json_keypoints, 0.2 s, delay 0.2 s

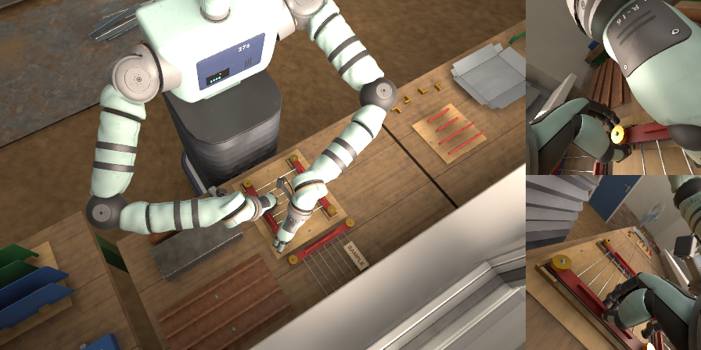R 416 -76 32, 0 1 -100, 0 100 1, 1, tips 13 31 104, 20 44 105, 4 44 105. L 516 -78 34, 0 0 -100, -53 85 0, 34, tips 13 -16 104, 20 -62 105, 5 -63 105. Base. Camera 709 -263 1001, -37 22 -90, 52 85 0
{"right": {"points": [416.1, -77.8, 151.5, 416.0, -86.8, 31.4, 416.1, -66.2, 31.6], "thumb": [12.6, 30.7, 104.2], "index": [20.5, 43.6, 104.7], "middle": [4.2, 44.1, 104.5]}, "left": {"points": [515.8, -77.3, 154.1, 501.6, -54.7, 34.0, 529.8, -100.5, 34.1], "thumb": [13.0, -16.2, 104.4], "index": [20.4, -62.4, 105.0], "middle": [5.1, -62.8, 104.8]}, "base": [0.0, 0.0, 0.000]}

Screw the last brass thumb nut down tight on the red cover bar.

{"right": {"points": [416.2, -78.3, 149.8, 416.1, -86.9, 29.7, 416.2, -66.9, 29.9], "thumb": [14.4, 48.6, 97.2], "index": [17.2, 32.8, 99.6], "middle": [4.2, 35.3, 99.6]}, "left": {"points": [515.9, -77.4, 153.9, 505.0, -60.1, 33.8, 526.7, -95.3, 33.9], "thumb": [13.1, -22.7, 104.4], "index": [20.3, -55.6, 105.0], "middle": [5.1, -56.0, 104.9]}, "base": [0.0, 0.1, 0.000]}
